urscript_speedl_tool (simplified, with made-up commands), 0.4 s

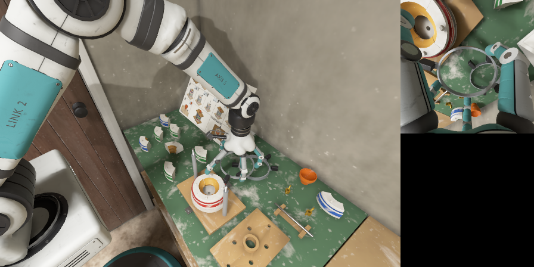R 103 538 449, 1 100 0, 91 -1 41, 158, tips 0 -118 127, 64 -21 147, 69 95 129, -39 54 146, -63 -22 148. Base. Camera 645, -4 66 75, 100 6 0

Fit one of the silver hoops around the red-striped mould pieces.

speedl(in_tool([-0.045, -0.236, 0.004, 0.01, -0.01, 0.75]), a=5)
rq_move(0)
set_thumb([0.000, 0.000, 0.000])
set_index([0.000, 0.000, 0.000])
set_middle([0.000, 0.000, 0.000])
set_ring([0.000, 0.000, 0.000])
set_little([0.000, 0.000, 0.000])
set_base([0.000, 0.000, 0.000])
